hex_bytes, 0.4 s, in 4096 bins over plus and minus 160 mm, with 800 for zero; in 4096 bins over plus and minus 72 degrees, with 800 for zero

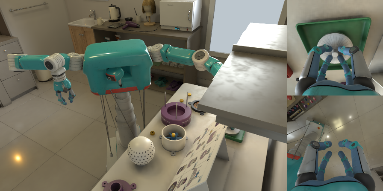R -430 568 858, 0 100 0, -97 0 24, 28, tips 0 -21 123, 20 0 123, 0 21 123, -21 0 123. L 416 752 810, -1 100 0, 15 0 -99, 24, tips 0 19 123, 19 0 123, 0 -19 123, -19 0 123. Base. Camera 783, -3 55 84, 100 6 0

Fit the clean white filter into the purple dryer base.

800800800800800800C648008008008008008008008008008008008008037F07FC800800800FFF8007C58017D0800803800841802835800802800800800
